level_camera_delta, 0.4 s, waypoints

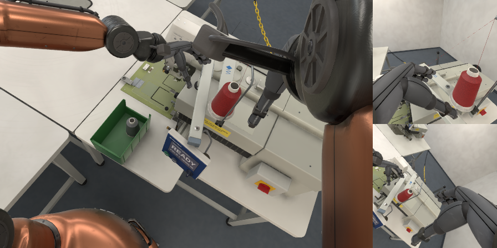R 146 255 172, 0 100 0, 50 0 87, 81, tips 13 -10 103, 18 89 104, 3 90 105, -11 90 102. L 106 509 385, 67 63 -40, -52 1 -86, 80, tips 13 7 104, 18 -86 105, 3 -86 106, -11 -86 102. Camera 1121, 14 90 42, 99 -15 0

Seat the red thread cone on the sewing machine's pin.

R500500500 L460485511500500500499t500499500i500501500m500500500r500500500
